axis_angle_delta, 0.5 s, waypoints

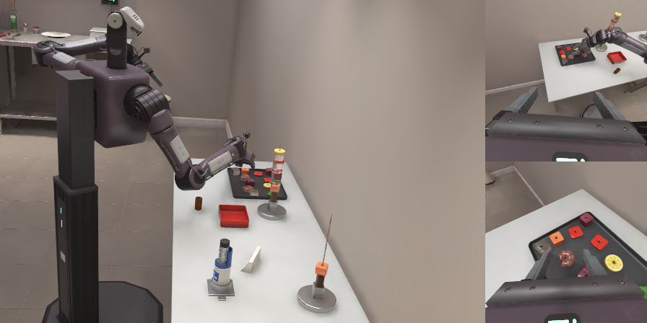R 649 -87 84, 63 35 -69, 49 -87 0, 66. L 397 310 374, 47 -57 -67, -78 -63 0, 110. Base. Camera -775 -1714 950, 61 70 -37, 78 -62 10

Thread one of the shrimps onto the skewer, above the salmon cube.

right position: 1.6 1.2 -5.5; rotation: 0.00 0.01 1.00 7.2
left position: 0.0 0.0 0.0; rotation: 0.97 -0.23 0.06 0.1
